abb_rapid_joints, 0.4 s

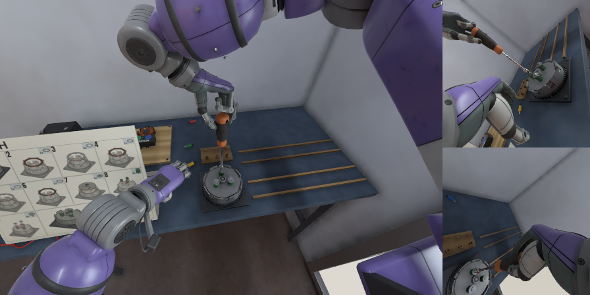R joints 136 11 -118 91 103 -108 129, 450 -99 276, -28 -13 -95, 39 -92 1, 23, tips 15 28 124, 24 63 125, 6 69 125, -10 43 55. L joints 23 31 -33 133 17 -60 -5, 409 48 95, 41 -3 -91, -59 75 -29, 70, tips 15 -4 125, 21 -89 125, 4 -89 125, -12 -90 122. Torso joints 488. Base. Camera 132 -20 539, 65 -17 -74, -25 -97 0
T_ROB_R: MoveAbsJ [136.4,11.1,-118.3,91.2,103.3,-107.8,129.4], vmax, fine, tool0;
T_ROB_R: g_MoveTo 23.0;
T_ROB_R: Set_thumb [15.1,28.2,124.1];
T_ROB_R: Set_index [23.5,63.3,124.6];
T_ROB_R: Set_middle [6.3,69.1,125.3];
T_ROB_R: Set_ring [-10.0,43.1,55.4];
T_ROB_L: MoveAbsJ [23.2,30.9,-33.0,132.7,17.1,-60.4,-5.0], vmax, fine, tool0;
T_ROB_L: g_MoveTo 69.9;
T_ROB_L: Set_thumb [15.0,-4.2,124.6];
T_ROB_L: Set_index [21.0,-89.2,125.4];
T_ROB_L: Set_middle [4.1,-89.0,125.3];
T_ROB_L: Set_ring [-12.4,-90.2,121.6];
Set_torso [487.9];
Set_base [0.0,0.0,0.0];

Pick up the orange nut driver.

T_ROB_R: MoveAbsJ [136.5,11.4,-118.2,92.3,102.3,-107.3,128.3], vmax, fine, tool0;
T_ROB_R: g_MoveTo 26.3;
T_ROB_R: Set_thumb [15.0,26.9,124.2];
T_ROB_R: Set_index [23.5,64.4,124.7];
T_ROB_R: Set_middle [5.7,71.2,125.5];
T_ROB_R: Set_ring [-9.9,42.3,56.1];
T_ROB_L: g_MoveTo 70.0;
T_ROB_L: Set_thumb [15.2,-4.8,124.8];
T_ROB_L: Set_index [20.9,-89.7,125.3];
T_ROB_L: Set_middle [4.1,-89.9,125.3];
T_ROB_L: Set_ring [-12.5,-90.4,121.6];
Set_base [0.1,0.0,0.0];
